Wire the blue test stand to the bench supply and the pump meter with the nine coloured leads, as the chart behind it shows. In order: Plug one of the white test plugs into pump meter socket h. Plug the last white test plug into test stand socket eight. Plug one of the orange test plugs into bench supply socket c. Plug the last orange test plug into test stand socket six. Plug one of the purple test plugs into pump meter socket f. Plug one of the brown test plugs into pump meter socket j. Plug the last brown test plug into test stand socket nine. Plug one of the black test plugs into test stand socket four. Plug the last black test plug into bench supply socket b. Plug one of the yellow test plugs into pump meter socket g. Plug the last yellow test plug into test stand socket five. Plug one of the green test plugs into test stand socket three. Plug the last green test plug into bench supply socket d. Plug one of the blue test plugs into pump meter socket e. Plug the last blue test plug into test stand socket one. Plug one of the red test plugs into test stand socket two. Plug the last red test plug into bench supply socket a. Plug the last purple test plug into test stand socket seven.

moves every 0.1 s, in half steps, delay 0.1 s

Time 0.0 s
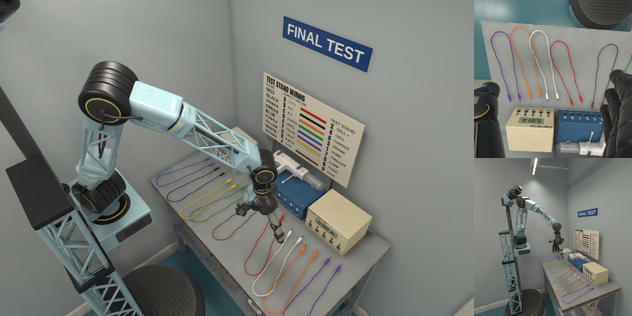C544 R514742421500600500434500575152t500408676i530590678m500590678r470590678e423601414

hold
Ri500503499r500503499
Ri500513494r500513494
Ri500520490r500520490
Ri500527483r500527483
Ri500521485r500521485
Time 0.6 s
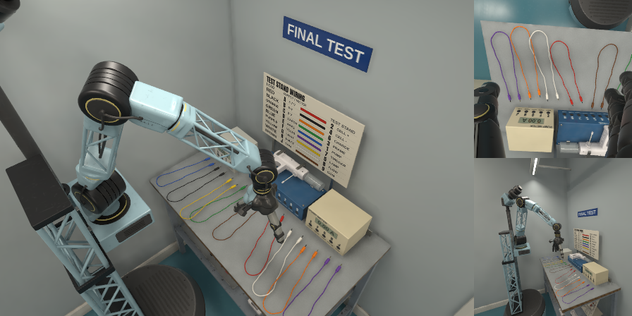C544 R514742421500600500434500575152t500408676i530606671m500590678r470606671e423601414

Ri500514489r500514489
Ri500507494r500507494
hold
hold
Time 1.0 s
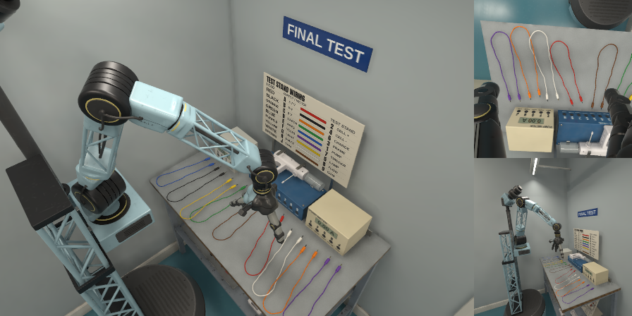C544 R514742421500600500434500575152t500407676i530624657m500590678r470624657e423601414

R502510504t500504500m500497500
R508526510t500507500m500493500
R517552519500502500500t500510500m500490500
R525578531t500510499m500490499
R529598537500504498500t500510499m500490499
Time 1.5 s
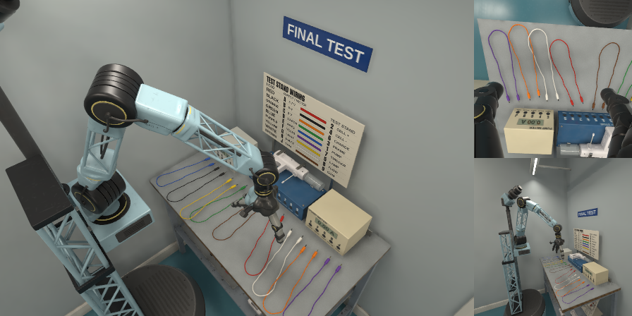C544 R516747423500600500435500576145t500414676i530625657m500583679r470625657e428604413

R533606541t500508500m500490500
R533606541502504498500t500506500m500490500
R533606541t500506500m500489500
R539600547500504498500t500507500m500489500
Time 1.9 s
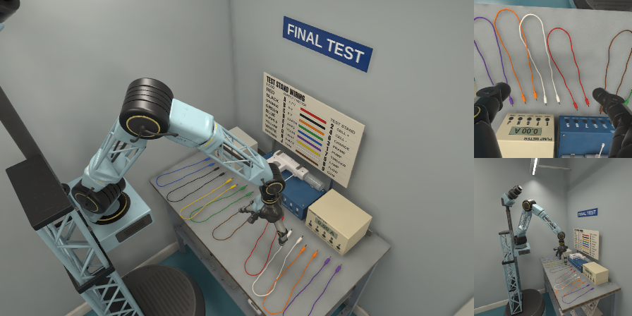C544 R522768431500600501436499577122t500425676i530625657m500570678r470625657e445614413

R544594555500504496500t500508500m500489500
R554578566500506496500t500508499m500489500
R560558574502506496500t500508500m500489500
R567540580502506496500t500509500m500489498
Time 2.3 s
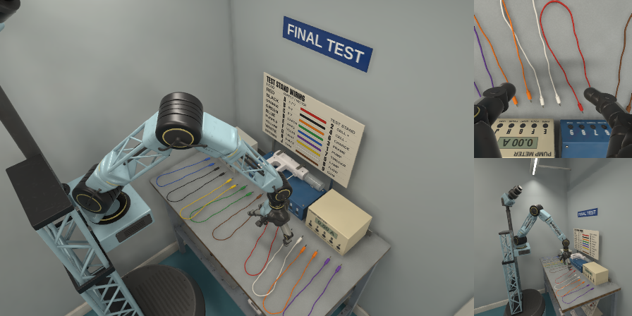C544 R531787442500600501439499579100t500433676i530625657m500556678r470625657e462628419

R564532578502506496500t500509500m500489492
R552540562500506496500t500509500m500489487
R533558539t500509500m500489485
R515560518t500509499m500490490
